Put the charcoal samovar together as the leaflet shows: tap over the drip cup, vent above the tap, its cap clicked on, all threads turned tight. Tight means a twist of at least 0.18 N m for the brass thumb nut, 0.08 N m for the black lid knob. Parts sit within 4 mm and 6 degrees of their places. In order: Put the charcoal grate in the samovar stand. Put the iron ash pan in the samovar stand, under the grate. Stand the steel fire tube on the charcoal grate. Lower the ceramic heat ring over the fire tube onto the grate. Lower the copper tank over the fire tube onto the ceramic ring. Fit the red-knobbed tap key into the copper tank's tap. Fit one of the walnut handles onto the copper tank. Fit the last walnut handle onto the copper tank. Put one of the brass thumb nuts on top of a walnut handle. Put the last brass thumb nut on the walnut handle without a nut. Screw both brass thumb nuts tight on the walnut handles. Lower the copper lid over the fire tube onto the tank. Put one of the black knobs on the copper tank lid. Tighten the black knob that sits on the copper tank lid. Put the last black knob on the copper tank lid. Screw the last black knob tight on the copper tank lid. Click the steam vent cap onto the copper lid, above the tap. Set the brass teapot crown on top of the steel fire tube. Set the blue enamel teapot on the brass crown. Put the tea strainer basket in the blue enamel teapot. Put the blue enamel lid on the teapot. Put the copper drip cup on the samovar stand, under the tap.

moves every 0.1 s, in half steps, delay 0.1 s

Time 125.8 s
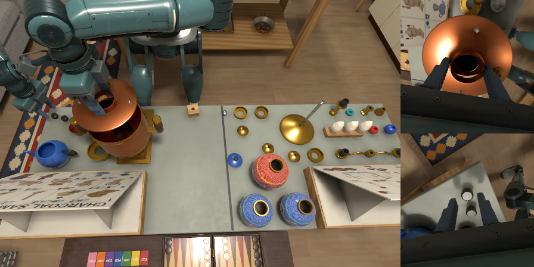C563 R357682361500600500523500597036e329596423 L445612327500600500497500600061e509570361

L502524498
L502518500
L500512500
L500506500
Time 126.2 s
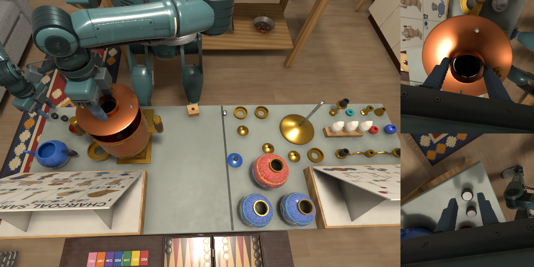C563 R357682361500600500523500597036e329596423 L445617326500600500497500600061e510573360

L500502500
hold
hold
hold
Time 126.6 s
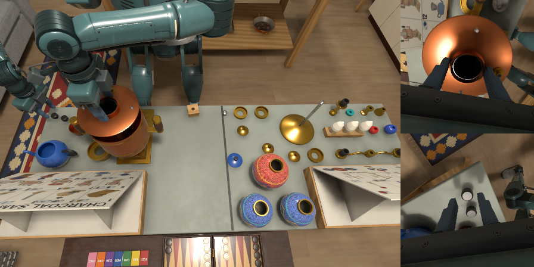C563 R357682361500600500523500597036e329596423 L444618326500600500497500600061e510573360

L500512500
L500526500
L500536500
L500538502
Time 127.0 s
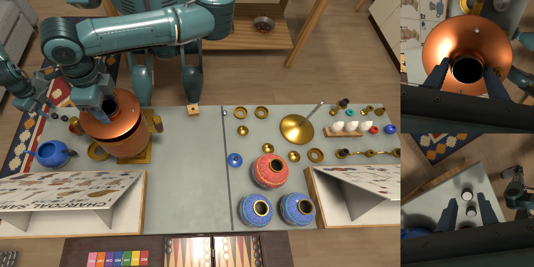C563 R357682361500600500523500597036e329596423 L445623326500600500497500600061e511575359

L500534502
L500526500
L500514500
L500506500
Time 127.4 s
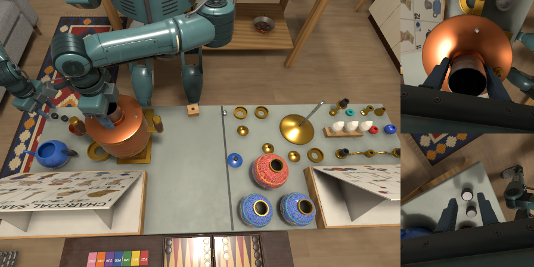C563 R357682361500600500523500597036e329596423 L445630326500600500497500600061e512578358

L500502500
hold
hold
R502516500 L500504500498500500511
R502532500
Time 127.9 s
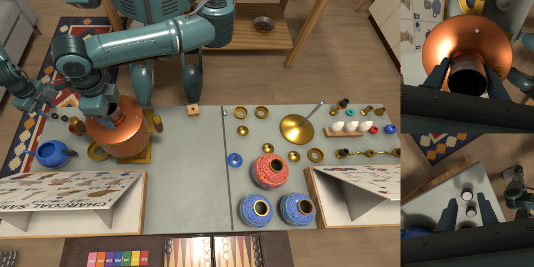C563 R357682361500600500523500597036e329596423 L445630326500600500497500600061e512579358

R500536498
R500530498 L500496500
R500520500 L500478500
R500510500500500500464 L500454500500498500500
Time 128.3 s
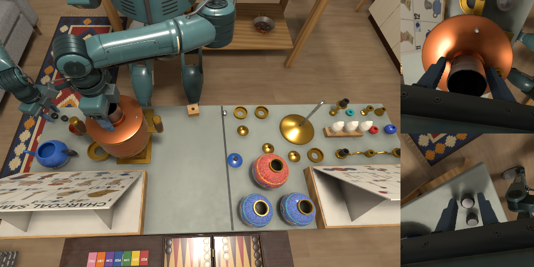C563 R357689361500600500523500597036e330596419 L445630326500600499497501600072e512579358

L503422504500490500500
L508398509502480500496
L522388518500472500500
L540396531500470500494
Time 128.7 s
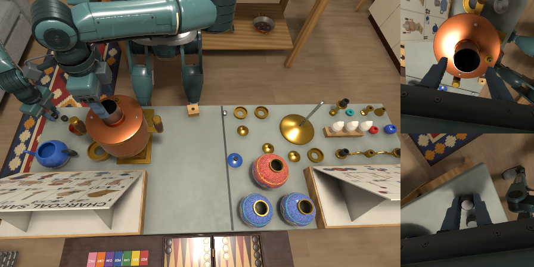C563 R357690361500600500523500597023e330596418 L446611328500600500486500599068e511571360

L568430546500468500500e572448517
R500494500 L586470557500466500494e602452523
R500478500500498500500 L597514559502462500500e616478521
R504460499500492500500 L598550555502462500493
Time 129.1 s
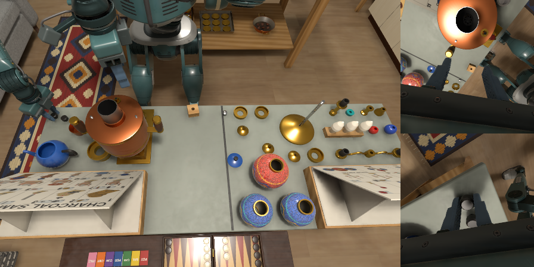C563 R357689361500600500523500597023e330596419 L461599338500600499462501592056e526559365

R519434492500472500500 L594572545502460500500
R534412487500452500500 L588582536502460500494
R550408482500438500500 L585590529500460500500
R561414476500430500500 L582594525500458500493
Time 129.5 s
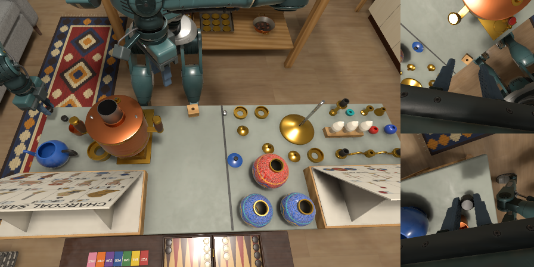C563 R362673359500600499497501600023e329595422 L482615348500600499436501576043e550563369

R566420473502428500500 L579594520502458500500
R566428473502428500500e510486445 L578596516502460500495e569542534
R566434473500428500500 L578596514500460500500e566542538
R566438473500428500500 L578596516500460500500e563548541
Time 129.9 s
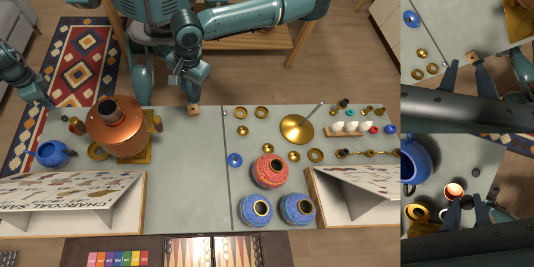C563 R376656353500600500445500583023e331592413 L499636352501600500415501552031e567573375

R566440471500428500500 L577594522500462500500e562548547
R566444471500430500500 L575592531500462500500e559546554
R565446469500430500500 L573590539498464500500e556546561
R567446467500428498500 L567592544498466500500e548548562
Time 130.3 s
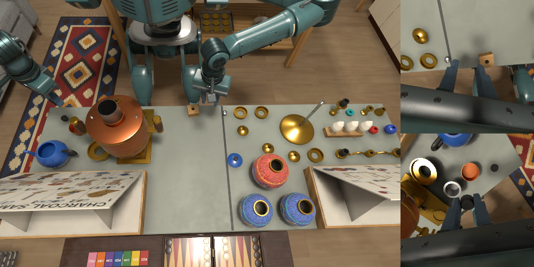C563 R391643346500600500409499542023e336587399 L516657358500600500403500524031e581583386

R571446464500428498500 L563594543500470500500e539542558
R572448462500428500500 L556592536500472500500e532540549
R575448457498428500500 L544574526500480500500e517528534
R579448455498430498500 L532556516500486500500
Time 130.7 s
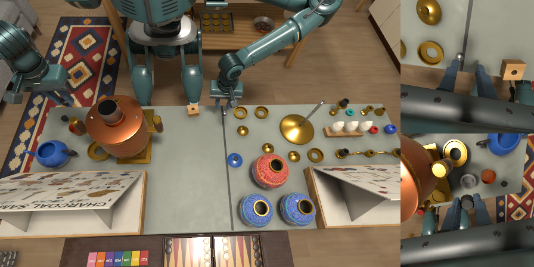C563 R407631338500600501401500487023e346580384 L529677367500600500400500502031e590593398

R579448453500436498500 L518534507
R573454456500444500500 L509518502500496500500
R555468467498460500500
R535480479498476500500
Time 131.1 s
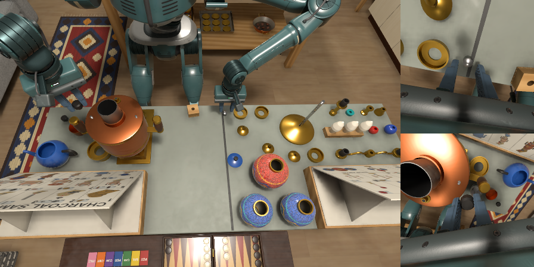C563 R424620328500600501417500445023e361574370 L533684369500600500400500497031e591596402

R518488488500488498500 L500498500
R509494494500494498500 L500500500
R504498497
hold
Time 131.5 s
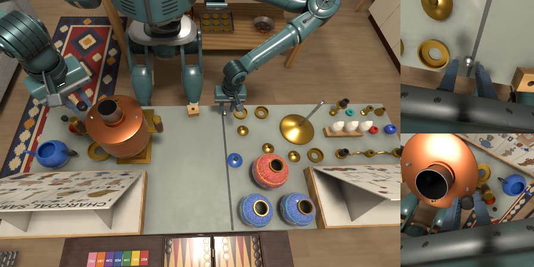C563 R427618326500600500422500437023e366573367 L533684369500600500400500497031e591596402

hold
R500520498
R500540498502500502500
R500546498
R500538498
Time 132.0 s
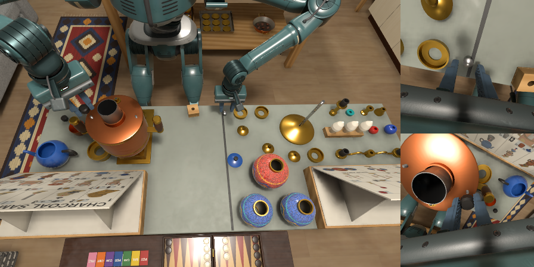C563 R427622325500600501422500437023e366575366 L533684369500600500400500497031e591596402

R500524500
R500512500
R500506500
hold
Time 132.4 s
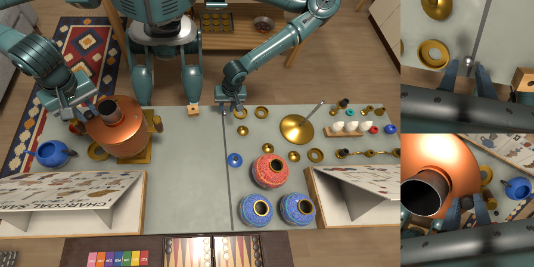C563 R428628325499600501422500437023e366577366 L533684369500600500400500497031e591596402

hold
R500504500500550500505e499488504
R500504500500600500500
R500504500500616500500
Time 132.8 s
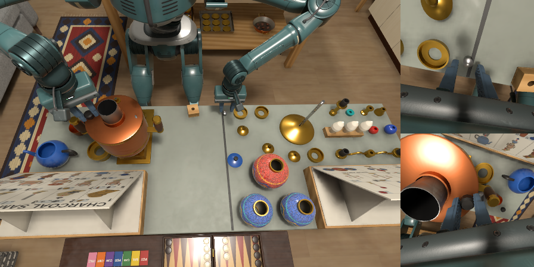C563 R428628325500600500409500459023e366576366 L533684369500600500400500497031e591596402

R500504500500618500500
R500504500500618500500
R500504500500618500500e501486504
R500504500502618500500
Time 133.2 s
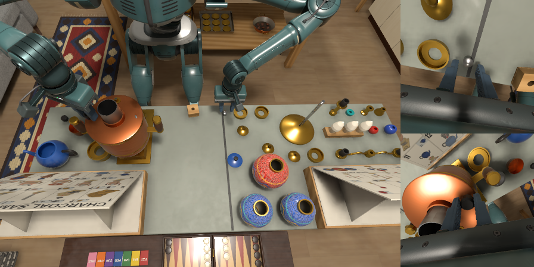C563 R428628325500600500411500545023e366574367 L533684369500600500400500497031e591596402

R500504500502618500500
R500504500500618502500
R498504500500618502500e501482506
R498504500502618500500
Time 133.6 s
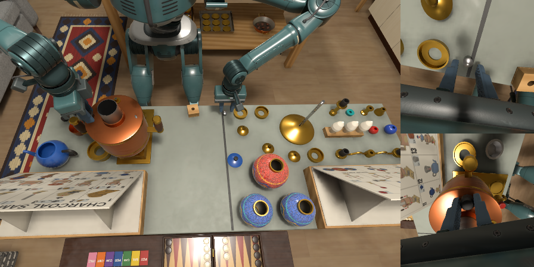C563 R427628325500600499479501598023e366572368 L533684369500600500400500497031e591596402

R500504500502618502500
R498504500502618502500
R498504500502618500500e505480505
R498504500500618502500
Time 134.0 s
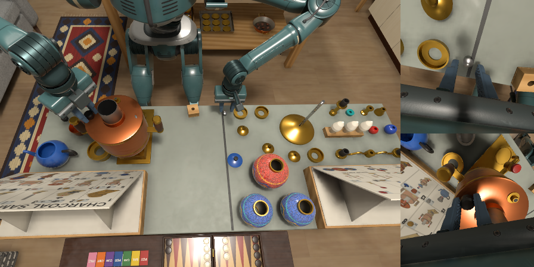C563 R427628325500600500563500578023e367568368 L533684369500600500400500497031e592596402

R498504500502618502500
R498504500502618500500
R498504500500618502500
R498504500500618502500e509478504
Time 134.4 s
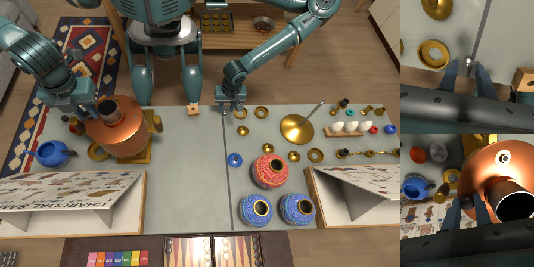C563 R428628325500600499600500500023e368564370 L533684369500600500400500497031e592596402

R498504500502618502500
R498504500502618502500
R496504501502618502500e512476508
R496504501500618502500
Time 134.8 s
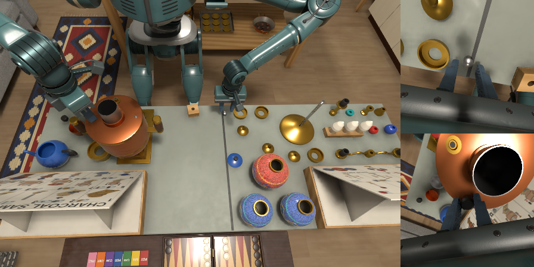C563 R428628325500600500563500422023e369560371 L533684369500600500400500497031e591596402

R496504501500612502500
R498504500502588500500
R498504500502558500510
R498504500502530502508
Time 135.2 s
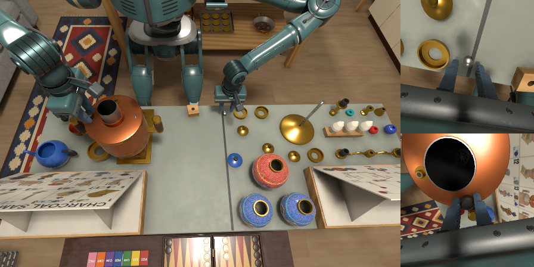C563 R428628325500600500495500400023e372555372 L533684369500600500400500497031e591596402

hold
R500500500500502500500
R500498502500492500500
R500500500500452500500
